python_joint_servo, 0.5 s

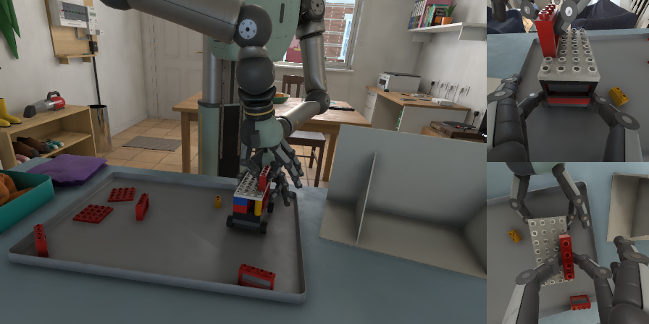R joints 83 53 -99 98 -68 4 93, 513 -252 132, -2 22 -97, 75 65 13, 1, tips 0 -12 145, 23 78 145, 0 7 147, -23 78 145. L joints 16 9 -76 88 19 -27 106, 452 -222 48, 62 -65 -43, -74 -67 -7, 58, tips 0 39 145, 23 -77 145, 0 -36 147, -23 -78 145. Torso joints 785. Base. Camera 984 -638 410, -76 52 -38, 54 84 6
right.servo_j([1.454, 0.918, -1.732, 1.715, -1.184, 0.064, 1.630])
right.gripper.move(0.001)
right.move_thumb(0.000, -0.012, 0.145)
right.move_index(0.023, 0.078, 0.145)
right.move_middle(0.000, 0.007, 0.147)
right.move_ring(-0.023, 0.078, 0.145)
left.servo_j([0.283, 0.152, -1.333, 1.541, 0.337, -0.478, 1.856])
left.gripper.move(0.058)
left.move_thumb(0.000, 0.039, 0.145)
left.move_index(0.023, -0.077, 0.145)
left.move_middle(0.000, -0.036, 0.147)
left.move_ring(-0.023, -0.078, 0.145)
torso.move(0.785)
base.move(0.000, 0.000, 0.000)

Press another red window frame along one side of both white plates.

right.servo_j([1.456, 0.919, -1.731, 1.714, -1.186, 0.066, 1.630])
right.gripper.move(0.030)
right.move_thumb(0.000, -0.024, 0.144)
right.move_index(0.023, 0.097, 0.133)
right.move_middle(0.000, 0.021, 0.146)
right.move_ring(-0.023, 0.100, 0.132)
left.servo_j([0.283, 0.150, -1.333, 1.538, 0.338, -0.479, 1.854])
left.gripper.move(0.043)
left.move_thumb(0.000, 0.021, 0.141)
left.move_index(0.023, -0.078, 0.145)
left.move_middle(0.000, -0.007, 0.139)
